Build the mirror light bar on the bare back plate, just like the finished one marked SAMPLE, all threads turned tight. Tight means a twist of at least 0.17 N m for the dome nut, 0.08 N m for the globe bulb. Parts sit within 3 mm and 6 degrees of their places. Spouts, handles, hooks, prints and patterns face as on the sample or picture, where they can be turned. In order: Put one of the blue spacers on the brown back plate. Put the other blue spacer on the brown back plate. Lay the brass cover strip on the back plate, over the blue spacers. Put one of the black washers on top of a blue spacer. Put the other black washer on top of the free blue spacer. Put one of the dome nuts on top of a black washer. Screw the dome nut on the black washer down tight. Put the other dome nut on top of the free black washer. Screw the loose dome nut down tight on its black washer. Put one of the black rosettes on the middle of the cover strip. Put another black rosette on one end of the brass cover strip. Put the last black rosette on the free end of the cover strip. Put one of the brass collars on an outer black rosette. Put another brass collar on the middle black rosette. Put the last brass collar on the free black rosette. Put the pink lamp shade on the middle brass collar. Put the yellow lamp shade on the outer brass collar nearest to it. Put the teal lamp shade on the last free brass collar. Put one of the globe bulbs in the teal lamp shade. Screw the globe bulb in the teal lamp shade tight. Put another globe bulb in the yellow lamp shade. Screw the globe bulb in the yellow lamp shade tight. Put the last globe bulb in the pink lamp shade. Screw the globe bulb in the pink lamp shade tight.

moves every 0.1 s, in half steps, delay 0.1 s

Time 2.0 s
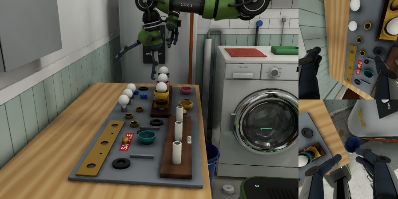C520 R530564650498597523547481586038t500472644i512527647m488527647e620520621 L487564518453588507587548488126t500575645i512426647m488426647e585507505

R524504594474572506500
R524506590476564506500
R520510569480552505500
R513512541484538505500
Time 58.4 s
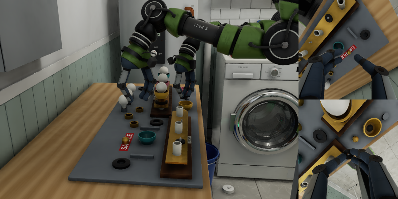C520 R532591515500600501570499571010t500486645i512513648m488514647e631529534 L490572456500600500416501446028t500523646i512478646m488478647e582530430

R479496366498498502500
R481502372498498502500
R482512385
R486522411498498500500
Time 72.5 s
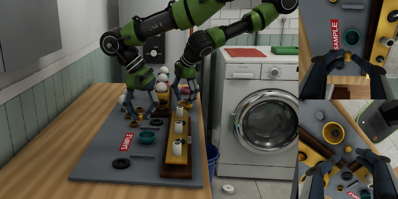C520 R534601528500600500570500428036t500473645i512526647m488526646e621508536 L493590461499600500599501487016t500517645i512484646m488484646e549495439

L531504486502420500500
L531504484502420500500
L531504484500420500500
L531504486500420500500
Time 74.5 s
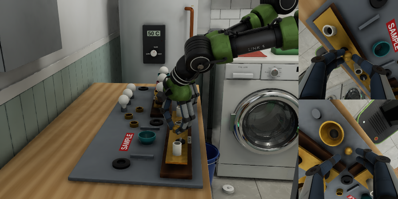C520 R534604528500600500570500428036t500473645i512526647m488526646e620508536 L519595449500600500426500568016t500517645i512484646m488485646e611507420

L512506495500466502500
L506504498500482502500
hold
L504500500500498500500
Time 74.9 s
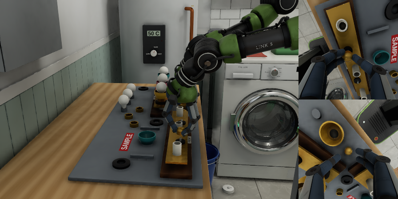C520 R534604528500600500570500428036t500473645i512526647m488526646e620508536 L522596448499600500412499548016t500517645i512484646m488485646e614507419

hold
L502498498
hold
L500502500
L502508500
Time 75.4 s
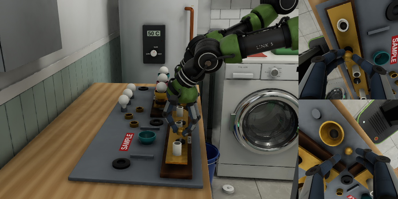C520 R534604528500600500570500428036t500473645i512526647m488526646e620508536 L522596448499600500412500547016t500517645i512484646m488485646e614507418

L502514500500500498500
L500518500
L500520500
L502518500
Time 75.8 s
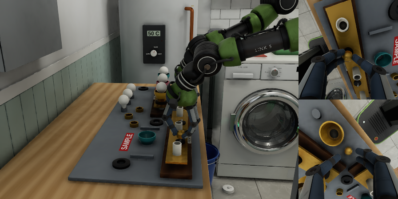C520 R534604528500600500570500428036t500473645i512526647m488526646e620508536 L522599448500600500412500547016t500517645i512484646m488485646e613507419

hold
hold
hold
L504500498500528500500
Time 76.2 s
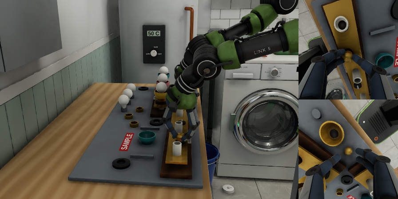C520 R534604528500600500570500428036t500473645i512526647m488526646e620508536 L522600448500600500412500547015t500518645i512485646m488485646e612507419

L504500498500558500500
L504500498500588500500
L504500500500604500500t500490497i500507497m500505498
L504500500502614500500
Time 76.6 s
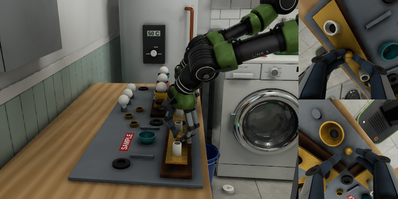C520 R534604529500600500570500428036t500473645i512526647m488526646e620508536 L522601448501600499435501576015t500518645i512486645m488486645e611507421

R502498498 L504500500502620500500
L504500500502624500500
L504500500502626500500
L504500498500624498500
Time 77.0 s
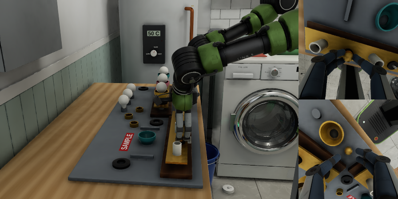C520 R534604528500600500570500428036t500473645i512526647m488526646e620508536 L522601448499600499504501600015t500518645i512485645m488486645e601508423

L504498498500624498500
L504500498500624498500
L504500498500624498500
L504500498500624498500
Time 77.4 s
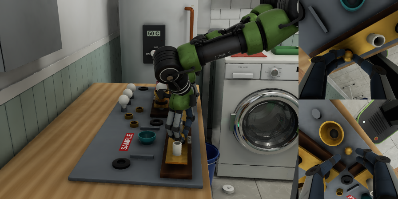C520 R534604528500600500570500428036t500473645i512526647m488526646e620508536 L522601448499600500573501568015t500517645i512484645m488486645e589508425

L504498498500624498500
L504500498498624498500
L502500498498624500500
L502500498500622500500
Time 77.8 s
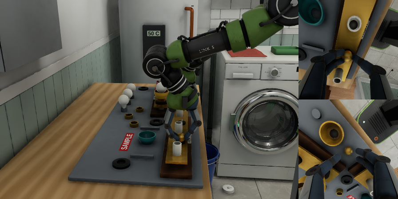C520 R534604528500600500570500428036t500473645i512526647m488526646e620508536 L522601447500600500600500496015t500517645i512484645m488485645e581507427

L502500498500622500500
L502500498500624500500
L502500498498624500500
L502500498498624500500
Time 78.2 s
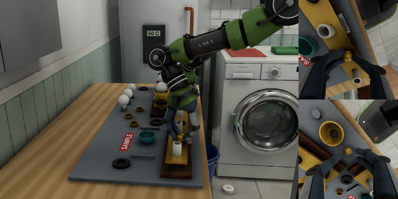C520 R534604528500600500570500428036t500473645i512526647m488526646e620508536 L522601447500600500569501428015t500516645i512484646m488485645e581507429

L502500500500624500500
L502500500500626500500
L502500500500626500500
L502500500500626502500
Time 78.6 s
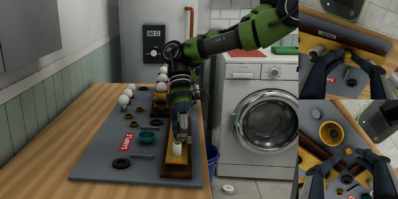C520 R534604528500600500570500428036t500473645i512526647m488526646e620508536 L522601447501600500498500400015t500516645i512484645m488485646e589508427

L504500500502624502500
L504500500502624502500
L504500500502624502500
L504500500502620502500
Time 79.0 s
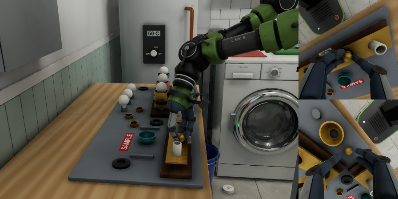C520 R534604528500600500570500428036t500473645i512526647m488526646e620508536 L521601448501600500429500430015t500517645i512484645m488485646e600509421

L504500500502616500500
L504500500502604502500
L504500498502592502500
L504500498504576502500
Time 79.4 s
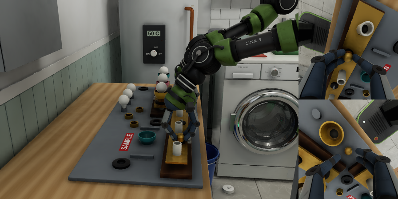C520 R534604528500600500570500428036t500473645i512526647m488526646e620508536 L522601448501600499400501493015t500518645i512485645m488485645e609508418

L502500498504550502500
hold
L502500498502506502500
hold
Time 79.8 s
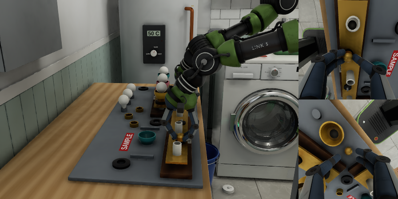C520 R534604528500600500570500428036t500473645i512526647m488526646e620508536 L522601448500600499402501522015t500518645i512485645m488486645e612507418

hold
Lt500492498i500506499m500504499
Lt500497500i500502500m500501500
Lt500501500i500499500m500499500
L502500498502494500500t500502500i500498500m500498500
L502500498502472500500t500503500i500496500m500497500
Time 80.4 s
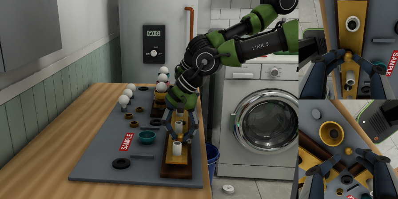C520 R534604528500600500570500428036t500473645i512526647m488526646e620508536 L522601448500600499402500522017t500519646i512484646m488485646e612507418

L502500500502448500500t500504500i500495500m500496500
L502498500502424500500t500505499i500494500m500494500
L500496500500410502500m500494500
L498496500500400502500t500502500i500496501m500496501
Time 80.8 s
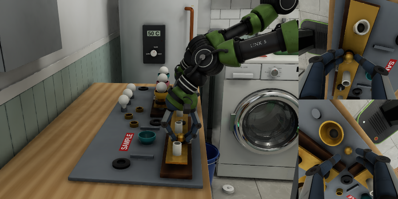C520 R534604528500600500570500428036t500473645i512526647m488526646e620508536 L522601447501600500400501495026t500523646i512480646m488480646e610507417

L498496502500388502500m500497501
L500498500500380502500
L500496500500376500500
L500498500500374500500
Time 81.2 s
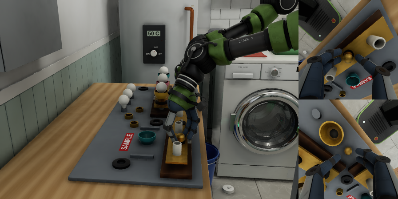C520 R534604528500600500570500428036t500473645i512526647m488526646e620508536 L522601447500600501425500434033t500526646i512476647m488476647e603508420

L502498500500374498500
L504498500498374498500
L504498500500374498500
L504498500500374498500
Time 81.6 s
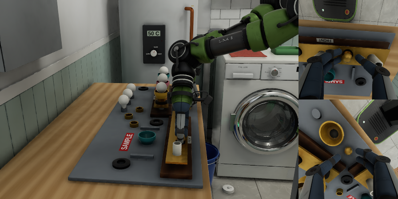C520 R534604528500600500570500428036t500473645i512526647m488526646e620508536 L522601447499600500494500400033t500526646i512476647m488476647e592509426

L504498500500374498500
L502496500500374498500
L502498500500374498500
L502498500500376498500
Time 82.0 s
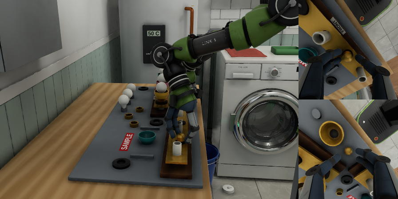C520 R534604528500600500570500428036t500473645i512526647m488526646e620508536 L522601447499600500567501426033t500526646i512476647m488476647e582507429

L502498498500376500500
L502498500500376500500
L502498500500374500500
L502500500500374500500
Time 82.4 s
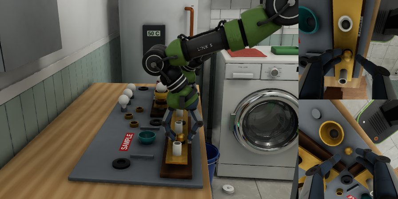C520 R534604528500600500570500428036t500473645i512526647m488526646e620508536 L522600448499600500600501495033t500526646i512476647m488476647e580507428

L502500500502374500500
L502498500502374500500
L502498500502376500500
L502498500500376500500
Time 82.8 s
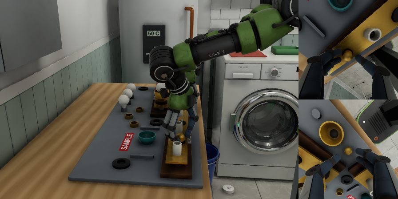C520 R534604528500600500570500428036t500473645i512526647m488526646e620508536 L522601448500600500574500568033t500526646i512476647m488476647e587508425

L502500500500376500500
L502500500500374500500
L502500500500374502500
L502498500500378502500
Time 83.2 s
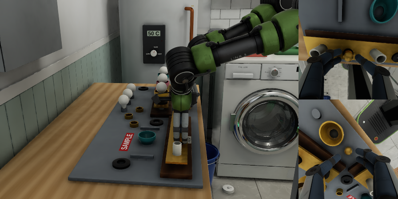C520 R534604528500600500570500428036t500473645i512526647m488526646e620508536 L522601448501600499504501600033t500526646i512476647m488476647e599509423

L502498500500384502500
L502498500500390502500
L502500500500402502500
L500498500500414504500
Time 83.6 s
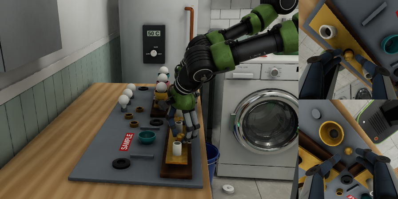C520 R534604528500600500570500428036t500473645i512526647m488526646e620508536 L522601447502600499435502576033t500526646i512476647m488476647e610508421

L498498502502436504500
L500498502502464502500
hold
L502500500500496500500
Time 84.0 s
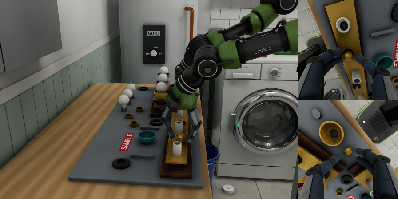C520 R534604528500600500570500428036t500473645i512526647m488526646e620508536 L522600448500600500409500542033t500526646i512476647m488476647e612507419

hold
hold
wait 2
Lt500495500i500504500m500504500
Li500505500m500505500
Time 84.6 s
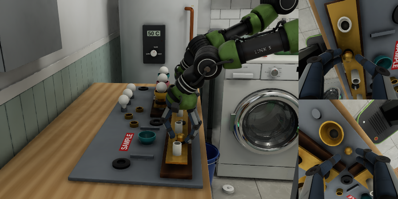C520 R534604528500600500570500428036t500473645i512526647m488526646e620508536 L522601448500600500409500541033t500526646i512476647m488476647e612507419

Lt500495500i500505500m500505500
Lt500495500i500505500m500505500
Lt500495500i500505500m500505500
Lt500499500i500505500m500505500
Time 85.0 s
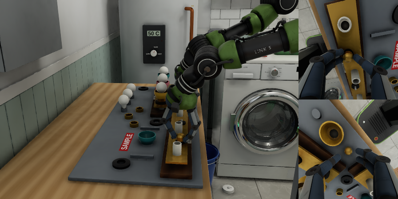C520 R534604528500600500570500428036t500473645i512526647m488526646e620508536 L522601448500600500409500541022t500520646i512481647m488481647e612507419

Li500505500m500505500
Lt500497499i500501500m500501500
Lt500492498i500503499m500503499
Lt500488496i500505498m500505498
L502500500500504500500t500487495i500508497m500508497
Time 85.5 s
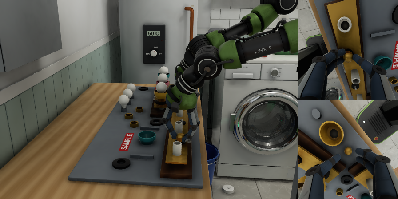C520 R534604528500600500570500428036t500473645i512526647m488526646e620508536 L522600448500600500409500541017t500519646i512485647m488484647e612507419

L504498500500526500500
L504498500498552500500t500488496i500508497m500509497
L504498500500576500500
L504498502500592500500m500508497
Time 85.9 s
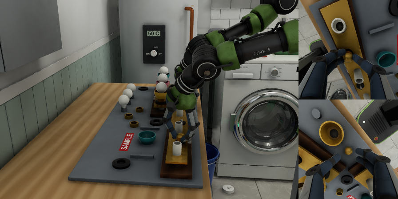C520 R534604528500600500570500428036t500473645i512526647m488526646e620508536 L522601448500600499418501558015t500518646i512486646m488485647e612507420

L504498502502606500500
L504498502502616500500
L504498502502622500500
L504498500502626500500
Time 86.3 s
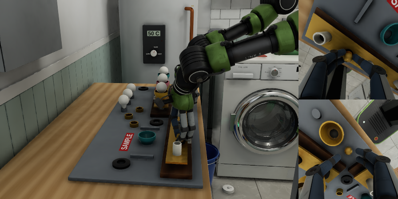C520 R534604528500600500570500428036t500473645i512526647m488526646e620508536 L522601448500600499471501596015t500518646i512486646m488485647e606508422

L504498500500626498500
L504498500500626498500t500490497i500506498m500507498
L504498500500626498500t500489496i500507497m500507497
L504498498500626498500
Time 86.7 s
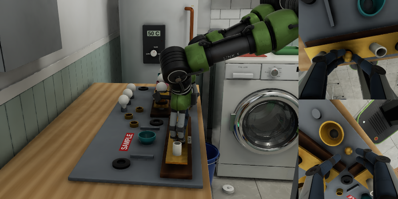C520 R534604528500600500570500428036t500473645i512526647m488526646e620508536 L522601448499600499548501588015t500517646i512485647m488485647e594509424

L504498498500626498500m500508497
L504498498500624498500
L502498498500624498500
L502498498498624498500
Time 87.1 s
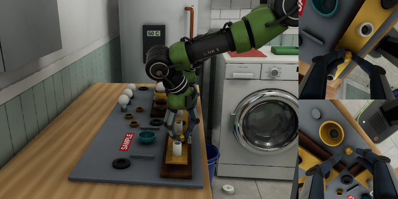C520 R534604528500600500570500428036t500473645i512526647m488526646e620508536 L522601448499600500596501528015t500517645i512485646m488485646e583508426

L502498498498626500500
L502498498500626500500
L500498498500626500500
L500498498500624500500
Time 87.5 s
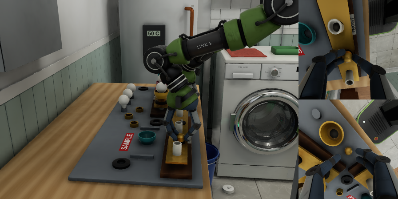C520 R534604528500600500570500428036t500473645i512526647m488526646e620508536 L522601448500600500587501451015t500517645i512485646m488484647e580507429

L500498498498624500500
L500498498498626500500
L500498498498626500500
L500498500500626500500
